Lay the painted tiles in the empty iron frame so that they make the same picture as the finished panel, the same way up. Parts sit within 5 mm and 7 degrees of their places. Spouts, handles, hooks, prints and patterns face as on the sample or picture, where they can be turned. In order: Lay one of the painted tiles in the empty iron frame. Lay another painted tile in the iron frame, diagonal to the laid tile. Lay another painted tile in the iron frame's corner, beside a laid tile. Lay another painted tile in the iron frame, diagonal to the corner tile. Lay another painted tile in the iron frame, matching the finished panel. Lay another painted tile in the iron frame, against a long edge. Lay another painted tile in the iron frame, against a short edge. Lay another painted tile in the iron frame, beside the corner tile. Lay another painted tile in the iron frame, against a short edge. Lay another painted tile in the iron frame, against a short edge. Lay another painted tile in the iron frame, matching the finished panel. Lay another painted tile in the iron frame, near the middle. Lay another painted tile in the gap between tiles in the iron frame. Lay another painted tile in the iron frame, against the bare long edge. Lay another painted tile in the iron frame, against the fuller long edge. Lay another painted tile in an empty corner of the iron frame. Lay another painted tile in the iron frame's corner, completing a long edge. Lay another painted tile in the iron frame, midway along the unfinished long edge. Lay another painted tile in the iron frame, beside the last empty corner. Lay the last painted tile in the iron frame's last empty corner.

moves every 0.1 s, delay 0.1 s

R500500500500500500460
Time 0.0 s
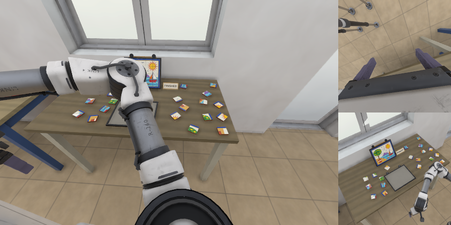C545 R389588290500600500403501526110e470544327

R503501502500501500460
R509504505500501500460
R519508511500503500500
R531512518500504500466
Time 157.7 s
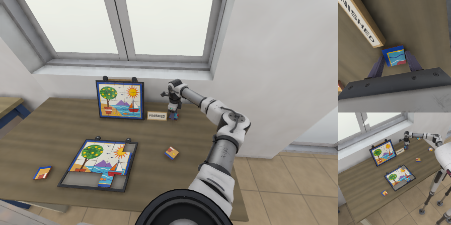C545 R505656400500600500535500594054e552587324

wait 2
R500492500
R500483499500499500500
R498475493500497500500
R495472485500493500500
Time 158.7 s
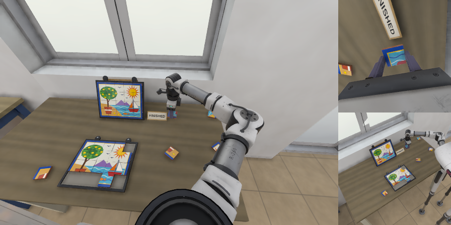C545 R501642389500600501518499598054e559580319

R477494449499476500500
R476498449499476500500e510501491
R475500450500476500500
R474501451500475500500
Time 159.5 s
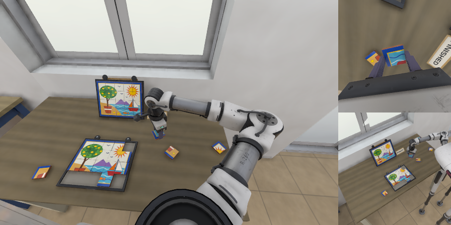C545 R482637349500600501451500587054e565576314

R468500454500476500500
R468501455499476500500
R467502456499475500500
R466505457499476500500
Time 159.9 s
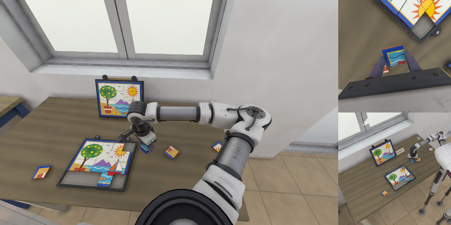C545 R469637329500600501424500565054e558575320

R464509458500476500500
R463512459500476500500e455516525
R464515460500477500500
R466517464499479501500
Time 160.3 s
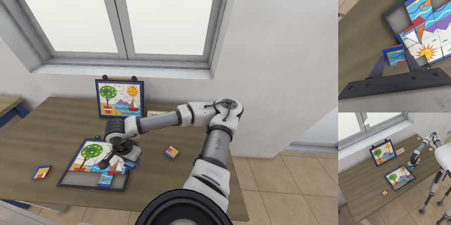C545 R452643310500600500405500531054e537582333

R473517472500483501500
R480513480500488501500
R489510489500493500500
R495506496
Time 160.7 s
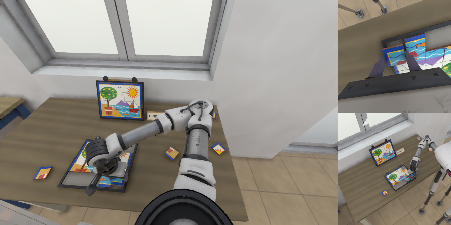C545 R443649299500600500401500510054e525585337

R499503500
R500501500
hold
hold
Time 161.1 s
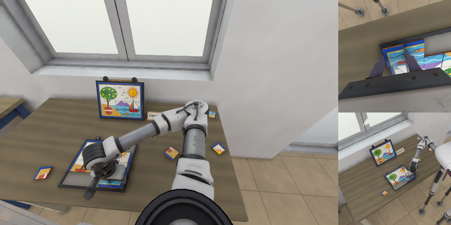C545 R441651299500600500400500508054e523586337

hold
R500501500
R501502500
R501504500
R500504501
R498504502
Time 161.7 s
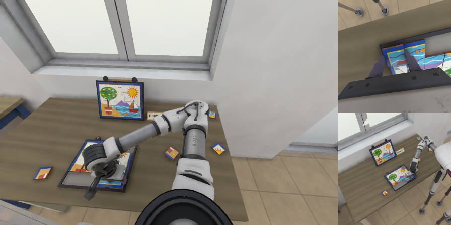C545 R441652299500600500400500508054e523587337

R497503503
R498503502
R499503501
R501502499
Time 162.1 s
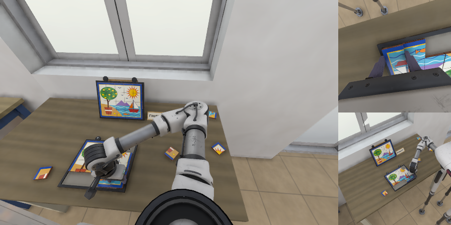C545 R441654299500600500400500508054e522587337

R501501499500500500512
R501500499
hold
hold
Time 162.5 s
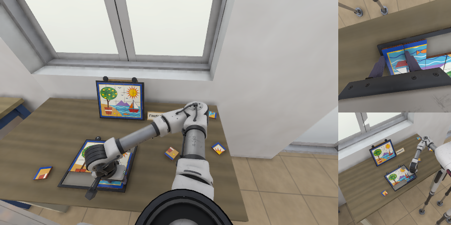C545 R441654299500600500400500508054e523587337

hold
hold
hold
hold
R500494500
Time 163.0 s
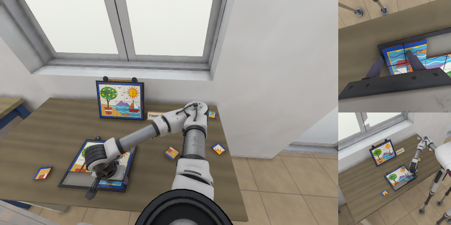C545 R441654299500600500400500508066e523587337

R501488500
R506484503500501500500
R513484508500503500500
R525486515500506500500
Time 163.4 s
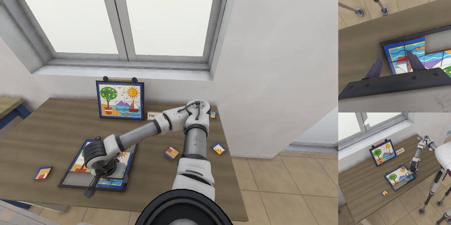C545 R444648301500600500400500510066e526584336

R536490521500508500500
R544495525500510500500
R547499526500511500500e560496468
R549501525500511500500e559498462
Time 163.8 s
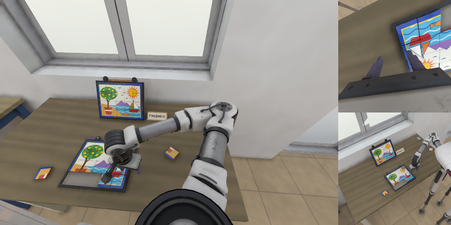C545 R458645309499600500402499521066e543581330

R550500524500511499500e555497459
R550500523500510499500
R549501522500510499500
R550500522500511500500
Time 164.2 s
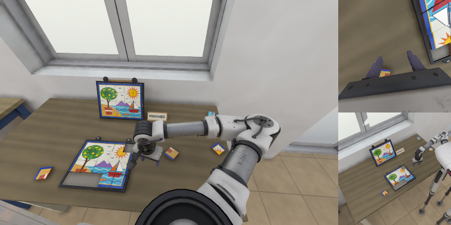C545 R478646319500600500407500536066e566580313

R550499520500511500500
R551500519500511500500
R551500518500511499500
R552500517500511499500e521499457
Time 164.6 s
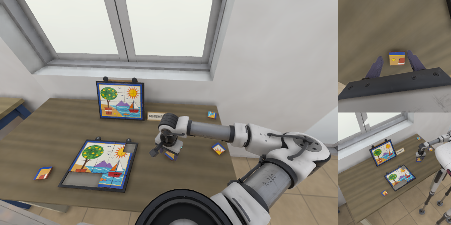C545 R502646328499600500414500552066e583577289

R552500516500511499500e517500459
R552500515500511500500
R552500514500511500500
R552501513500510500500
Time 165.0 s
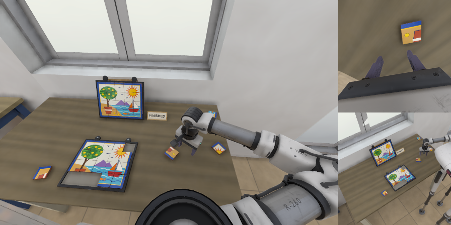C545 R521645333499600500422500563066e588575276

R553503511500510499500
R553504510500511499500
R553506510500511499500
R552508509501510500500
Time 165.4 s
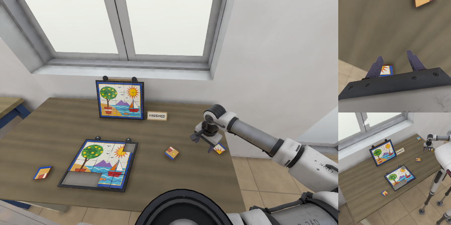C545 R546647339500600499435500576066e591574262

R548509507501509500500
R539508505500508500500
R527507503500506499500
R514506502
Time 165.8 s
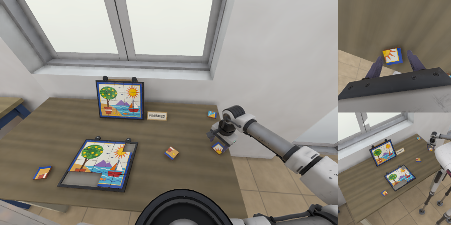C545 R561650341499600500443500582066e592576257

R506504501
hold
hold
hold
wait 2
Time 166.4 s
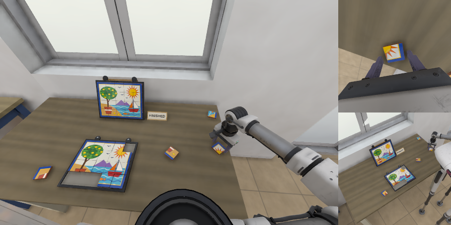C545 R564651341500600500444500583066e592576257

R500504500500501500500
R500508500
R499509500
R500508500
R500507500e500508499
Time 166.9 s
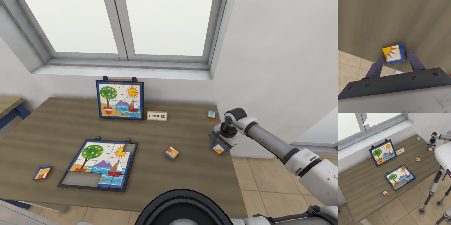C545 R563654341500600500445500583066e592577257

R500505500e500506499
hold
hold
hold
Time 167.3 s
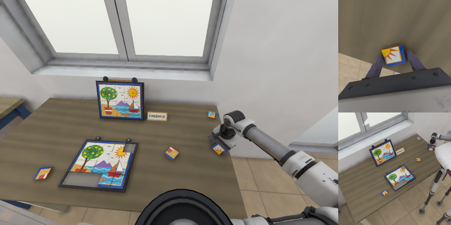C545 R563657341500600500445500583066e592580257

R500500500500500500479
hold
hold
hold
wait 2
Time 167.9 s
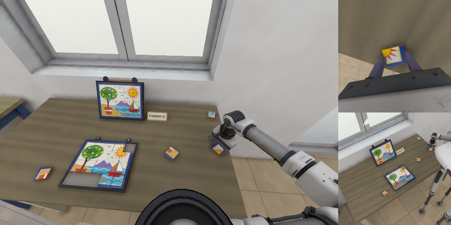C545 R563657341500600500445500583054e592580257

hold
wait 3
R500491500
R499483500
R494476500500501500500
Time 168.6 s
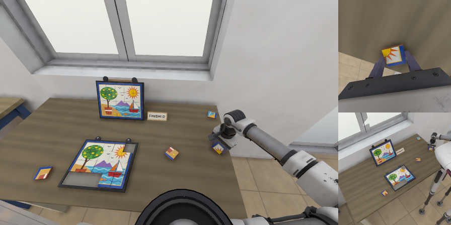C545 R563654341500600500445500583054e592580257

R485475500500503500500e499491502
R471479500500505500500
R458486500500506500500
R450492500500507500500
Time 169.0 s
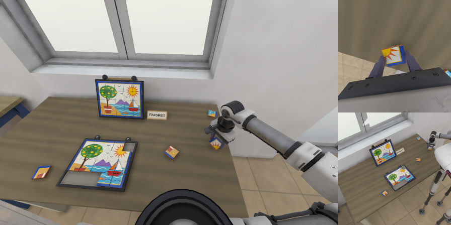C545 R552642341500600501450500587054e591572260

R447498500500508501500
R446501500500509501500
R445501501500509501500e491505537
R445500500500509500500e490506538
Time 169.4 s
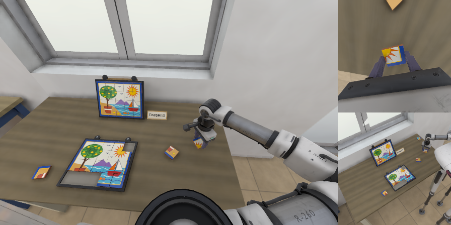C545 R533642341500600500460500592054e590572269

R445500500500509501500
R445500500500509501500
R445499501500509501500
R445500500500508500500
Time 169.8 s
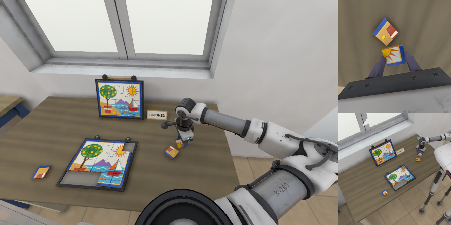C545 R507641341500600500473500596054e582573291

R446500500500508500500
R446500500500509500500e469507545
R446500500500509501500e466508543
R445501500500509501500
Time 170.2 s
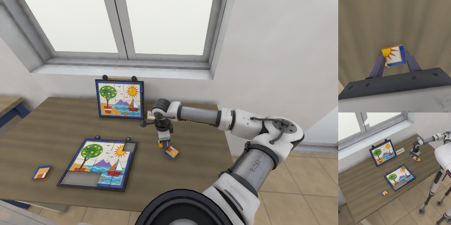C545 R487643341500600500484500599054e573576305

R445503501500509501500
R445505500500509500500
R446507500500508500500
R448508500500508501500
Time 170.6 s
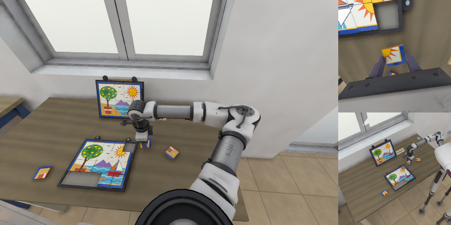C545 R462645341501600500498500600054e550578326

R452509500500508501500
R462509500501506500500
R473508500501504500500
R485506500e487508505
